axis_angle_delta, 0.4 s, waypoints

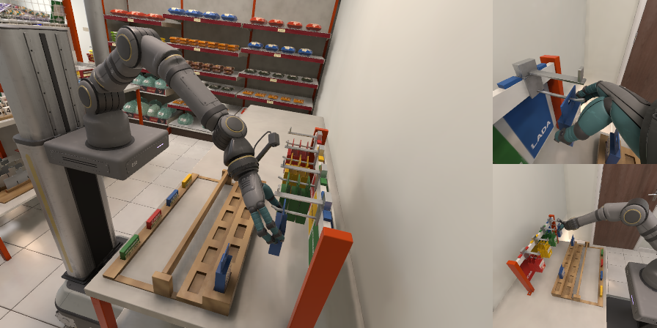R 668 -273 997, 72 0 -70, 0 -100 0, 61, tips 12 2 105, 18 76 106, 3 76 105. Base. Camera 650 -632 1313, -15 86 -48, 97 23 11

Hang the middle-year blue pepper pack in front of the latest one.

position: -4.8 1.7 0.9; gripper: 6.2; thumb: 0.0 0.0 0.0; index: 0.0 -0.1 0.0; middle: 0.0 0.0 0.0
base: 0.0 0.0 0.0
